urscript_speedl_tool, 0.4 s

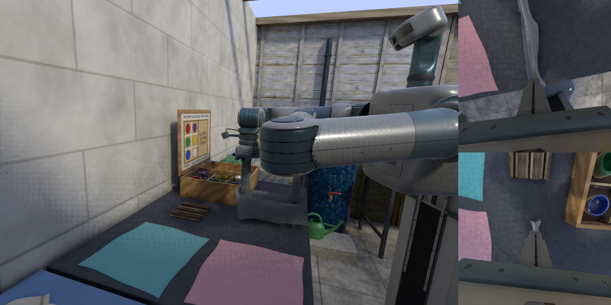R 71 289 804, 0 100 0, 36 0 93, 2. L 239 288 737, 0 100 0, 37 0 93, 2. Base. Camera 409, 1 19 98, 100 -4 0

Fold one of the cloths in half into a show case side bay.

speedl(in_tool([0.001, 0.000, -0.080, 0.00, 0.00, 0.00]), a=5) # right
rq_move(255) # right
speedl(in_tool([0.000, 0.000, -0.081, 0.00, 0.00, 0.00]), a=5) # left
rq_move(254) # left
set_base([0.000, 0.000, 0.000])
